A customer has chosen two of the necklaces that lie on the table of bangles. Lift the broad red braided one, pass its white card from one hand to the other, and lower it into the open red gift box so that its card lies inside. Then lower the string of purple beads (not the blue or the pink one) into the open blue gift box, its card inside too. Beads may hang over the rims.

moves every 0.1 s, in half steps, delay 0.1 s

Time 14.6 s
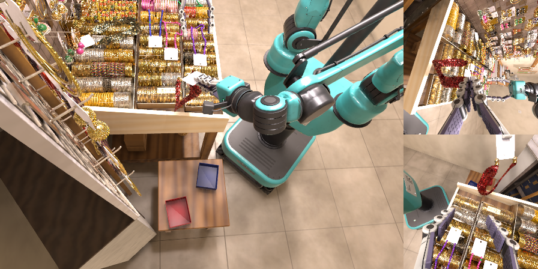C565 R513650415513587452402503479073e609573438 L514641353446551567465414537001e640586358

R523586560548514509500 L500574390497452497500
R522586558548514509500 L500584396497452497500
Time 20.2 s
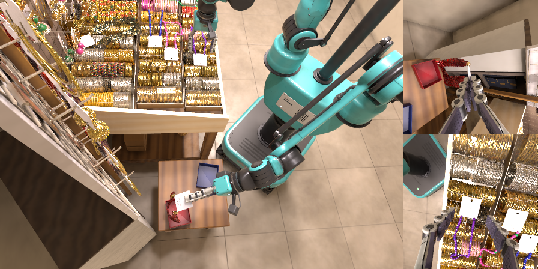C565 R520688434500600502400500496073e609573438 L512709287421558481444418487001e624606340

hold
hold
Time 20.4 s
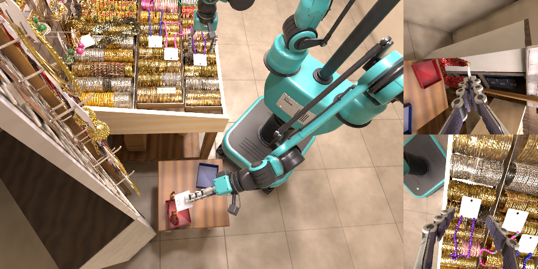C565 R520688434500600502400500496073e609573438 L512709287421558481444418487001e624606340

hold
hold
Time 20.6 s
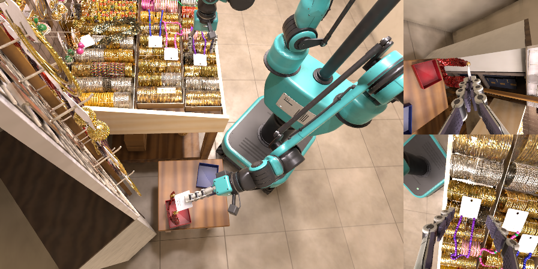C565 R520688434500600502400500496073e609573438 L512709287421558481444418487001e624606340

hold
L502506499501500497500
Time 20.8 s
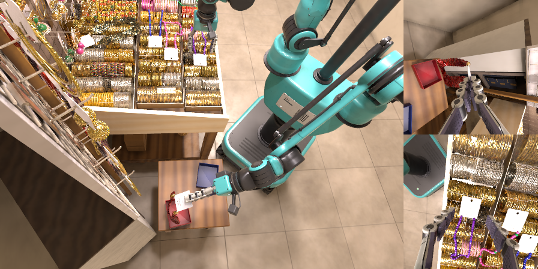C565 R520688434500600502400500496073e609573438 L512709287421558481444418487001e624606340

L499520498502502495500
L495544498502502490500
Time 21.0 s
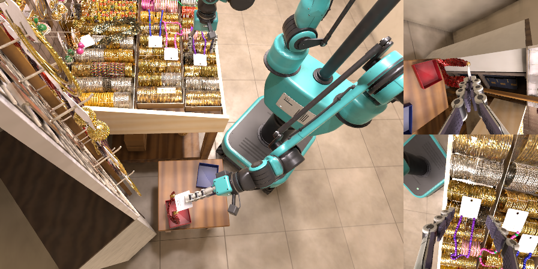C565 R520688434500600502400500496073e609573438 L512710286421558482443419486001e624606340

L492564497502502486500
L495582498503502483500
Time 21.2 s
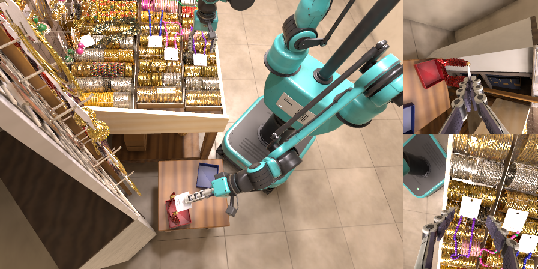C565 R520688434500600502400500496073e609573438 L512714286422561483441420486001e623608340

L502588499503502483500
L516588501504502485500
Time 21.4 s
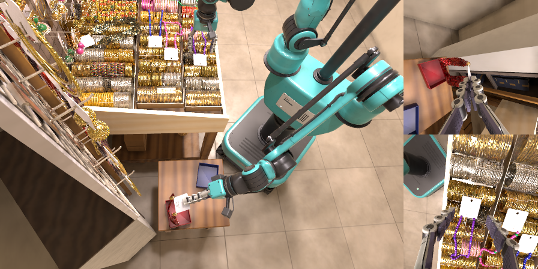C565 R520688434500600502400500496073e609573438 L511721286425564484437424486001e620612338

L529584504503502488500
L536580506502500490500
